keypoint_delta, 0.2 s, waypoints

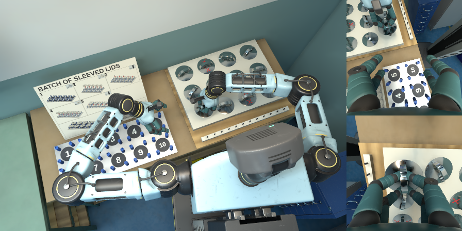R 141 1129 473, -11 99 -3, -38 -2 93, 0, tips 18 -6 129, 19 4 129, -19 6 130, -19 -3 130. L -46 1023 375, 59 81 5, 9 -1 -100, 87, tips 19 52 131, 19 -52 131, -19 -52 131, -19 52 131. Base. Camera 2057, 0 93 36, 100 0 0

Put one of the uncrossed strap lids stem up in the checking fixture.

R548486520436484485438483486t500515492i500476484m500472482r500527481 L521516531536470510535468500t500500500i500500500m500500500r500500500 B500500500
